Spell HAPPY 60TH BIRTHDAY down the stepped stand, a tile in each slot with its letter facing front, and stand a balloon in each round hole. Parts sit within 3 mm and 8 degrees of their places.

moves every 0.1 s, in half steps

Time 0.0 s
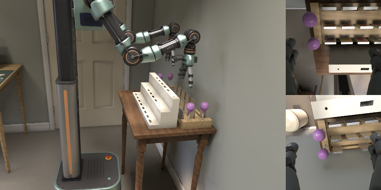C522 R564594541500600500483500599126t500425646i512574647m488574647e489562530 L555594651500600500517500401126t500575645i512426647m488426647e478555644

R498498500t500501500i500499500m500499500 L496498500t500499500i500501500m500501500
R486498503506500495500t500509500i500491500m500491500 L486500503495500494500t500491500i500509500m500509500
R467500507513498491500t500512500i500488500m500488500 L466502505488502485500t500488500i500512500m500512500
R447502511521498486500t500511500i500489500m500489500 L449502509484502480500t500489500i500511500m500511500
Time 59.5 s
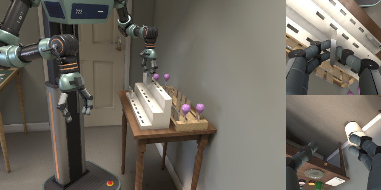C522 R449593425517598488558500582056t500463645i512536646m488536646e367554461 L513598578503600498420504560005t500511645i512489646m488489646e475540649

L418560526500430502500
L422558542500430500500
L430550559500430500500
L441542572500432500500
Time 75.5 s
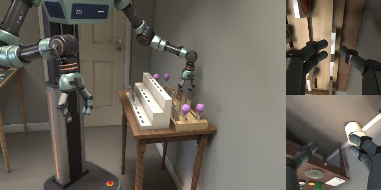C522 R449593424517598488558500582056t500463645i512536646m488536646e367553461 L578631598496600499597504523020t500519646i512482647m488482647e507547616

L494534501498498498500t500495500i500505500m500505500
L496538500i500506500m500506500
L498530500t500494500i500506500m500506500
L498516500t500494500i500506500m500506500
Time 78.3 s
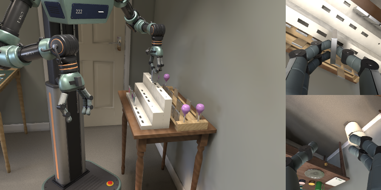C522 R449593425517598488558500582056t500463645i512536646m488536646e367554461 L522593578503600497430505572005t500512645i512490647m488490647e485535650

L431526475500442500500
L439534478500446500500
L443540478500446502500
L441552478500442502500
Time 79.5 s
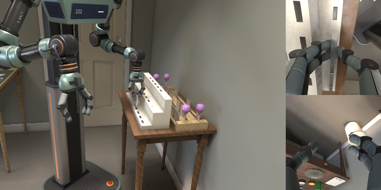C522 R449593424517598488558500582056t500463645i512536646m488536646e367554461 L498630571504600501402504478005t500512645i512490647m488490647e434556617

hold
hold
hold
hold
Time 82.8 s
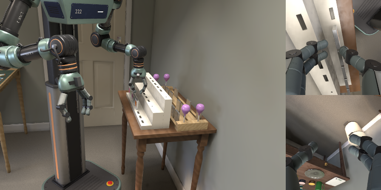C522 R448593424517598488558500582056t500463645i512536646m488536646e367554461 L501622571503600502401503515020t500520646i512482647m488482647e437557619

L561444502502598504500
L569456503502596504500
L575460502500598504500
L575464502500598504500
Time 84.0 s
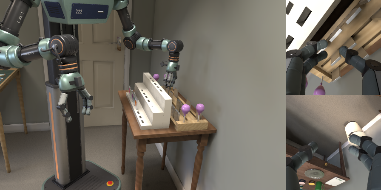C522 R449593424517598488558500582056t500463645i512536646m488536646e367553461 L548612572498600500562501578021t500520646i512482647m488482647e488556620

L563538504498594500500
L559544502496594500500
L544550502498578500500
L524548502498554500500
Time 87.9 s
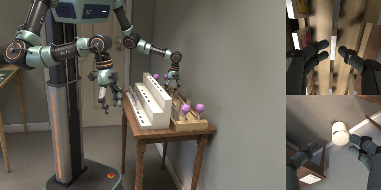C522 R476593444519598492539500592056t500463645i512536646m488536646e388553462 L557637612496600499597504524014t500516646i512485647m488485647e485557630

L498512500t500494499i500506499m500506499
L498502500t500494499i500506499m500506499
Lt500499500i500501500m500501500
Lt500495498i500504498m500504498
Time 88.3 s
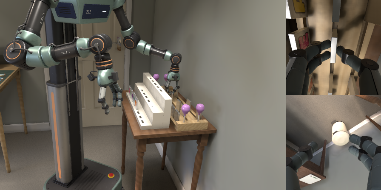C522 R476593444519598492539500592056t500463645i512536646m488536646e388553462 L557639612496600499597504524007t500513646i512489647m488488647e485557629

Lt500491496i500507497m500507497
L498496500t500488494i500509496m500509496
L498478500t500489495
L498456502500494500500
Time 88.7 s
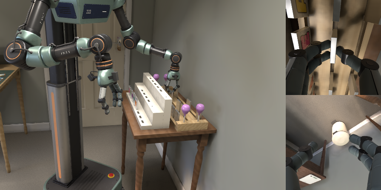C522 R476594444519598492539500592056t500463645i512536646m488536646e388553462 L557636612496600500597504524005t500512645i512489647m488489647e484557630

L500434502500464498500
L498418502500432500500
L492412499498414500500
L486414497498408500500
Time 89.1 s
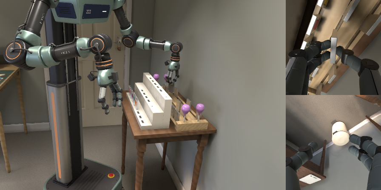C522 R476593444519598492539500592056t500463645i512536646m488536646e388553462 L556619612498600498573503568005t500512645i512489647m488489647e482555637

L475420494500406500500
L465426491500406502500
L453436489498410502500
L444442486498412500500
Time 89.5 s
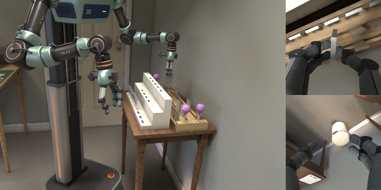C522 R476593444519598492539500592056t500463645i512536646m488536646e388553462 L548603610500600496513503599005t500512645i512489647m488489647e478552647

L440448484500414500500
L438450484500412502500
L434460483498412502500
L428470481498412500500
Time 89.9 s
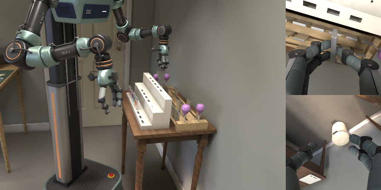C522 R476593444519598492539500592056t500463645i512536646m488536646e388553462 L535594606502600497450504586005t500512645i512489647m488489647e472550655

L420478480498408500500
L418488480500406500500
L415500478500402502500
L417512476498404500500
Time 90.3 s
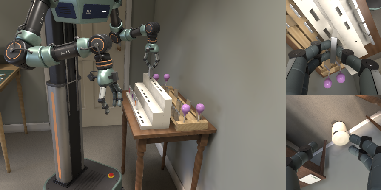C522 R476593444519598492539500592056t500463645i512536646m488536646e388554462 L517593601504600499406504532005t500512645i512489647m488489647e459553654

L428528481500410500500
L445546492500416502500
L464562502500432502500
L485566512500466500500
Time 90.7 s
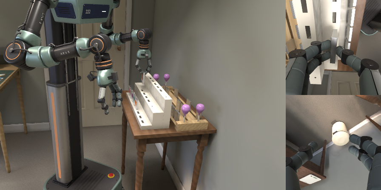C522 R476594444519598492539500592056t500463645i512536646m488536646e388554462 L507603600503600501402504478005t500512645i512489647m488489647e441557643

L495560515
L499544512
L499526508
L500510502
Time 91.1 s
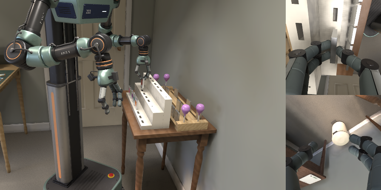C522 R476593444519598492539500592056t500463645i512536646m488536646e388554462 L507612602503600501403504478005t500512645i512489647m488489647e437557643

hold
hold
hold
L498498502
hold
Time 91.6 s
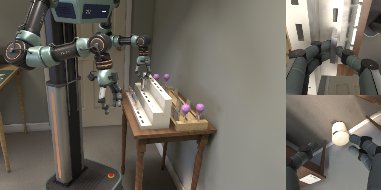C522 R476594444519598492539500592056t500463645i512536646m488536646e388554462 L507612601504600501403504478005t500512645i512489647m488489647e437557643

L496498504
hold
hold
hold
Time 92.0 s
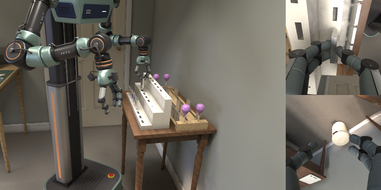C522 R476593444519598492539500592056t500463645i512536646m488536646e388554462 L507612602504600501403504478005t500512645i512489647m488489647e437556644

L500506502500498498500
L500512504500498496500
L498512504
L498510502500500498500
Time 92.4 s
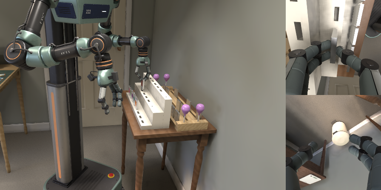C522 R476593444519598492539500592056t500463645i512536646m488536646e388554462 L507614602505600501403505477005t500512645i512489647m488489647e436556644

L498510500
L498510500
L498510502
L498508502
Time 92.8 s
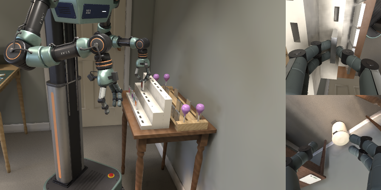C522 R476593444519598492539500592056t500463645i512536646m488536646e388554462 L507617602506600501403506477005t500512645i512489647m488489647e435556643

L498504502
hold
hold
L498506500t500492497i500507498m500507498
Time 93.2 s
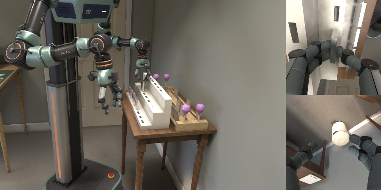C522 R476593444519598492539500592056t500463645i512536646m488536646e388554462 L507617602506600501403506477005t500512645i512489647m488489647e435556642

L498510500t500497499i500502499m500502499
L498508500t500501500i500499500m500499500
Lt500502500i500498500m500498500
Lt500503500i500497500m500497500
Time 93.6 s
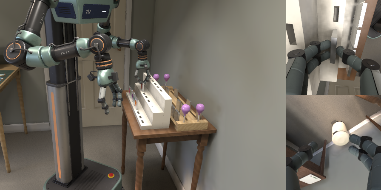C522 R476593444519598492539500592056t500463645i512536646m488536646e388554462 L507619602506600501403506477009t500514646i512487647m488487647e434557641

L496496500t500504500i500496500m500496500
L496480500t500503500
L500464504500504500500t500503500i500497500m500497500
L512452515502524502500t500503500i500497500m500497500
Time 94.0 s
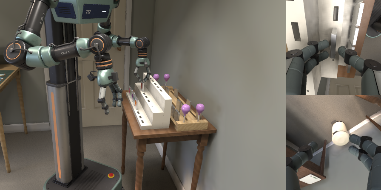C522 R476594444519598492539500592056t500463645i512536646m488536646e388554462 L507615602506600501403506478016t500517646i512484647m488484647e435556643

L525450528502548502500
L536462541502570504500
L541476548502584504500
L547486551502592504500
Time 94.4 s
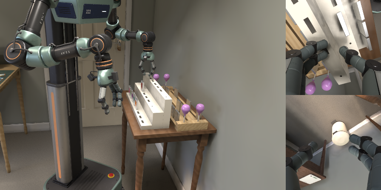C522 R476593444519598492539500592056t500463645i512536646m488536646e388554462 L515607612504600501406504535020t500519646i512482647m488482647e450547661

L545494552502592504500
L545502552502592504500
L545508552502592502500
L543514550500592502500
